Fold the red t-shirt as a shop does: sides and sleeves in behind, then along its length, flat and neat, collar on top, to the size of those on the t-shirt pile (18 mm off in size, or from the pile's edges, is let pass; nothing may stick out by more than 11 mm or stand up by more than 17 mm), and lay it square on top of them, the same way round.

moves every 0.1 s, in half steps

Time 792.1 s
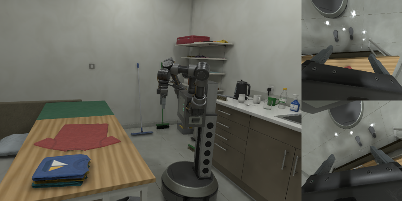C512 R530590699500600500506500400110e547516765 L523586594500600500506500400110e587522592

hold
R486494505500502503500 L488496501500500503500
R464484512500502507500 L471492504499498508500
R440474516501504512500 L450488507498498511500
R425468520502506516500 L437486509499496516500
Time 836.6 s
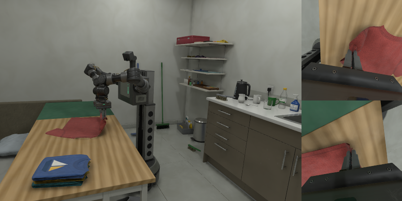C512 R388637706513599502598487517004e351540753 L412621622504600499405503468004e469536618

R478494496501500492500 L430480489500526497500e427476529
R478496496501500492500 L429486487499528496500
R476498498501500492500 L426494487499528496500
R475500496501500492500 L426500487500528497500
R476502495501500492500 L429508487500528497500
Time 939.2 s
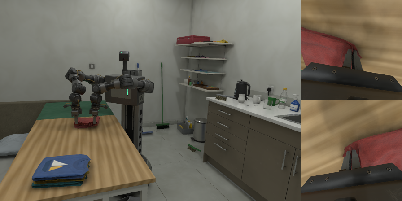C512 R352641642496599513484487598005e332546685 L388641648489599511515513402004e453550636

R502522499485498496500 L500520500483498497500
R502520499483500497500 L502520499483500497500
R500518500486500498500 L502518499486500498500
R500514500489500498510 L500516500489498498511
R504508495490500497500 L501510494492498499500
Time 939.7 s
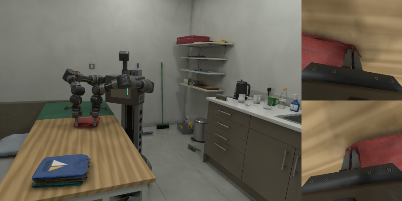C512 R352646642498600501484499599007e325549689 L388646648491600499517500401008e449551638

R503504490492500499521 L502504489492500499520
R502500486492500499500 L502500486492500499500
R502500486494500499512 L504500485494500499512
R501498484 L504500485
R502498486500500500504 L502498486499500498504
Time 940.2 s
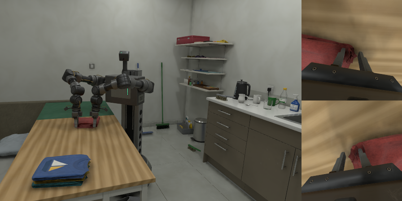C512 R353646639499600495484505599040e324549689 L388646645492599494517495402040e448550638

R503488490 L503488490
R500476497 L500478497
R500468500 L500470500
R500470503 L500470503
R501476504503500500500 L501474504503500500500
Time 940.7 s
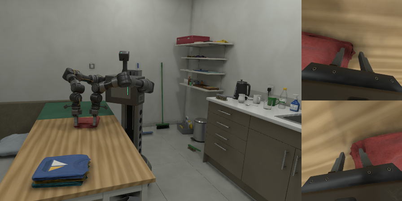C512 R353641638499600495484505599044e325546690 L388641643493600493517495402044e449547639

R499484508506500501503 L499482508506500501503
R499488516510500500500 L498488514511500502500
R495490521513500501500 L497490520513500501500
R496494522513500501500 L496494522514502499500
R497498520513500501500 L497498520513502501500
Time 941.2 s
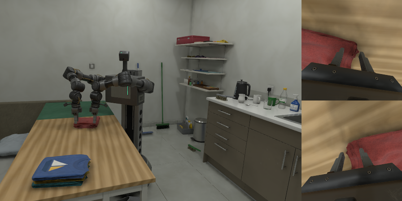C512 R353638642499600503484497599047e326544690 L388637647492600502516503401047e450546638

R499500513 L498500511
Le500494503
hold
hold
hold
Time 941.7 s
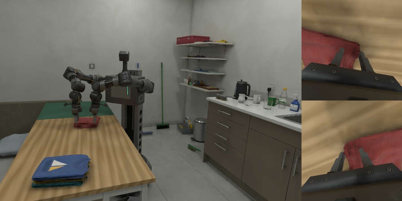C512 R352638643499600507484493598047e327544689 L388638649492600505516507402047e451546638

R500508500 L498508501
R500518503 L500516503499500498500
R500526503499500498500 L498526504
R501530504497500500500 L496530505499500498500
R501532504497500500500 L496532505499500498500
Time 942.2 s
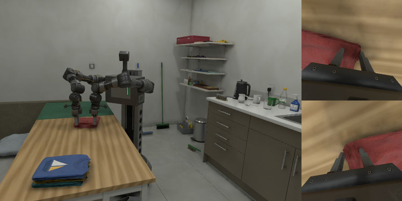C512 R352642644499600506484494599047e326547689 L387642649493600505516506401047e449549638

R501530504 L498530504
R501526504497500500497e497508500 L500528503499500498500
R501522504497500500509e497508500 L500522503499500498497
R501512502 L498512501497500500509
hold
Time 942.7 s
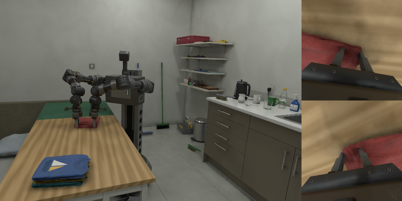C512 R353647645499600504484496599044e325550689 L387647650494600503516504401044e446553639

L500508500
hold
hold
L500508500
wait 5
R500508500500500500495 L500508500502500499495
hold
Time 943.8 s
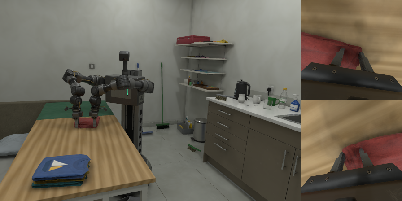C512 R353647645499600504484496599046e325550689 L387647650494600503516504401046e446553639

hold
hold
hold
hold
hold
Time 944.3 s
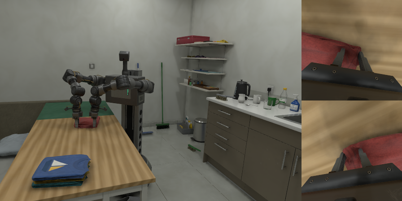C512 R353647645499600505484495599041e325550689 L387647650494600503516504401041e446553639

hold
R499506498499500498495 L502508499500500500495
hold
L500508497
R500508497500500500500
